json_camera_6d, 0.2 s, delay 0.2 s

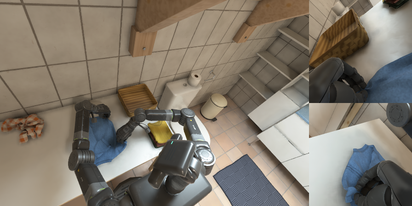R -203 248 1005, -27 63 73, -68 41 -61, 0, tips 15 43 122, 21 58 125, 4 57 125, -12 54 122, -27 56 109. L -351 102 1090, -14 57 81, -81 40 -42, 0, tips 16 -42 123, 21 -57 125, 4 -56 125, -12 -52 122, -27 -54 109. Base. Camera 994, 23 -60 -76
{"right": {"position": [-0.203, 0.248, 1.005], "rotation": [0.677, 0.662, -0.322, -0.685, 0.406, -0.605], "gripper": 0.000, "thumb": [0.015, 0.043, 0.122], "index": [0.021, 0.058, 0.125], "middle": [0.004, 0.057, 0.125], "ring": [-0.012, 0.054, 0.122], "little": [-0.027, 0.056, 0.109]}, "left": {"position": [-0.351, 0.102, 1.090], "rotation": [0.564, 0.718, -0.407, -0.814, 0.400, -0.422], "gripper": 0.000, "thumb": [0.016, -0.042, 0.123], "index": [0.021, -0.057, 0.125], "middle": [0.004, -0.056, 0.125], "ring": [-0.012, -0.052, 0.122], "little": [-0.027, -0.054, 0.109]}, "base": [0.000, 0.000, 0.000]}

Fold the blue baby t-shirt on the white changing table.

{"right": {"position": [-0.209, 0.239, 0.983], "rotation": [0.640, 0.679, -0.360, -0.732, 0.397, -0.554], "gripper": 0.000, "thumb": [0.016, 0.049, 0.120], "index": [0.021, 0.052, 0.123], "middle": [0.004, 0.055, 0.124], "ring": [-0.012, 0.052, 0.122], "little": [-0.027, 0.055, 0.109]}, "left": {"position": [-0.352, 0.097, 1.082], "rotation": [0.553, 0.721, -0.418, -0.827, 0.410, -0.385], "gripper": 0.000, "thumb": [0.016, -0.048, 0.120], "index": [0.020, -0.052, 0.123], "middle": [0.004, -0.055, 0.124], "ring": [-0.012, -0.052, 0.122], "little": [-0.027, -0.055, 0.109]}, "base": [0.000, 0.000, 0.000]}
